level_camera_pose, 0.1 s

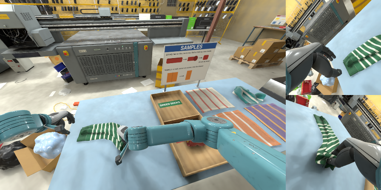R -93 518 214, 0 100 -1, -63 1 78, 0, tips 16 36 125, 21 51 126, 3 51 125. L -372 445 251, 0 100 0, 22 0 -98, 45, tips 15 -17 124, 21 -76 125, 4 -77 125. Base. Head 0 42. Camera 1384, 0 67 74, 100 0 0
R477630303500600499437501578000t500500500i500500500m500500500 L407611313500600500522500402045t500500500i500500500m500500500 B500500500 E500500

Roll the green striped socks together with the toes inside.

R475626305500600499434501576000t505538480i498475487m501489494 E501499
